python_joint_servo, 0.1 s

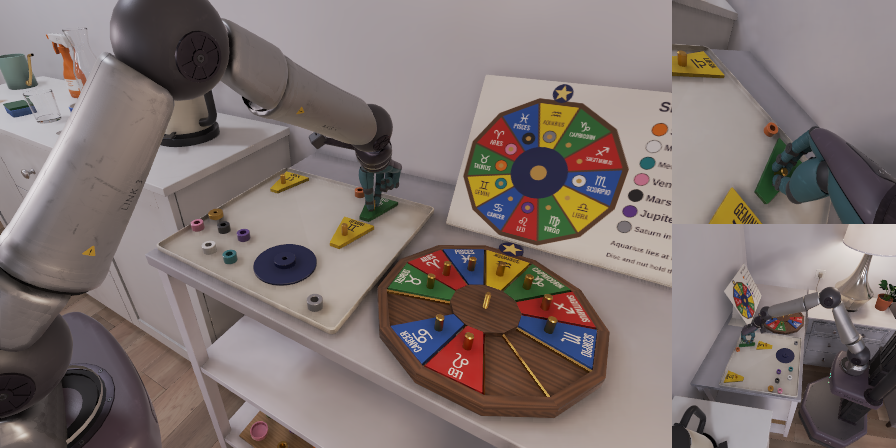R joints 9 42 13 78 19 30 -45, 688 70 32, 0 0 -100, 87 50 0, 3, tips 15 37 125, 24 52 126, 7 57 125, -10 41 62, -21 39 56. Torso joints 471. Base. Camera 133 -420 462, 56 62 -55, 73 -69 -3
arm.servo_j([0.150, 0.726, 0.234, 1.365, 0.335, 0.520, -0.781])
arm.gripper.move(0.003)
arm.move_thumb(0.015, 0.037, 0.125)
arm.move_index(0.024, 0.052, 0.126)
arm.move_middle(0.007, 0.057, 0.125)
arm.move_ring(-0.010, 0.041, 0.062)
arm.move_little(-0.021, 0.039, 0.056)
torso.move(0.471)
base.move(0.000, 0.000, 0.000)

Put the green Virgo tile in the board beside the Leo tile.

arm.servo_j([0.149, 0.722, 0.232, 1.362, 0.333, 0.527, -0.778])
arm.gripper.move(0.000)
arm.move_thumb(0.016, 0.042, 0.123)
arm.move_index(0.023, 0.050, 0.125)
arm.move_middle(0.006, 0.055, 0.124)
arm.move_ring(-0.010, 0.041, 0.061)
arm.move_little(-0.021, 0.040, 0.056)
